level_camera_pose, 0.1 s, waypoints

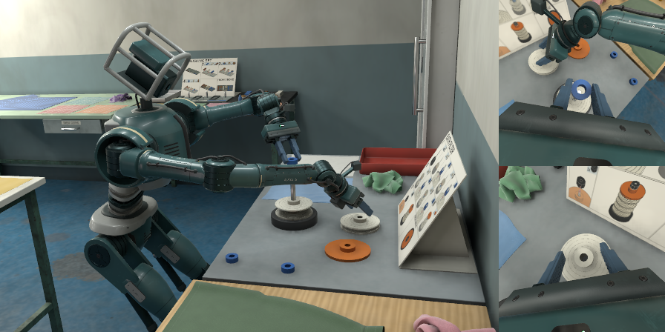R 299 649 1512, 58 71 40, 56 1 -83, 66. L 101 496 1580, 28 70 -65, -92 0 -40, 35. Base. Camera 712, -2 31 95, 100 6 0
R575662628558571540556501417066 L525624645528570435408500460035 B500500500

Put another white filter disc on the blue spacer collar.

R575667628559571539556499417066 L525627646528571435409499460031
